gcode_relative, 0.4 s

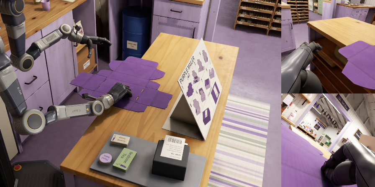R 585 25 912, 53 52 -67, 48 47 75, 0, tips 12 48 121, 21 49 125, 3 53 126, -12 47 122, -27 49 109. L 482 397 946, 53 -47 -71, -76 -64 -14, 96, tips 15 36 106, 21 -130 107, 4 -130 108, -13 -131 104, -30 -124 85. Base. Camera 458 -1202 1810, 13 80 -59, 99 -14 4

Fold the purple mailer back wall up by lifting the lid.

T1 G91 G1 X-0.1 Y0.2 Z-1.6 A-2.1 B1.9 C-0.4 S0.0
T2 G91 G1 X-46.7 Y-36.8 Z-2.1 A-26.0 B3.0 C3.9 S96.0
